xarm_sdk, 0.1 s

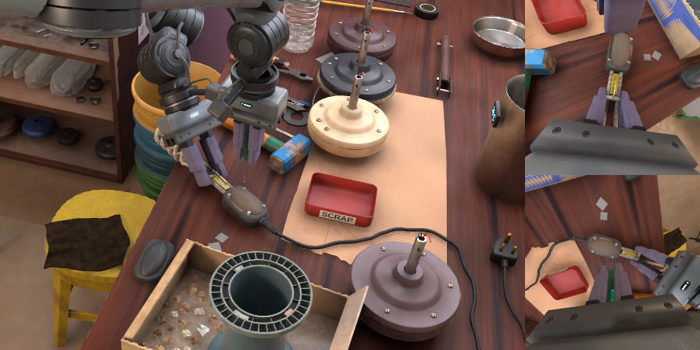R 495 76 110, 0 0 -100, -99 15 0, 13. L 431 101 21, 53 -36 -77, -56 -83 0, 25. Camera 642 -720 782, -11 74 -66, 97 23 9
right.set_servo_cartesian([495.0, 76.3, 110.3, -179.9, 0.1, -98.5])
right.set_gripper_position(114)
left.set_servo_cartesian([431.4, 100.5, 20.8, -179.9, -40.1, -34.4])
left.set_gripper_position(227)

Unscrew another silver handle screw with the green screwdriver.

right.set_servo_cartesian([496.0, 76.4, 110.3, -179.9, 0.1, -125.0])
right.set_gripper_position(3)
left.set_servo_cartesian([431.9, 100.2, 20.9, -179.9, -40.0, -34.5])
left.set_gripper_position(3)
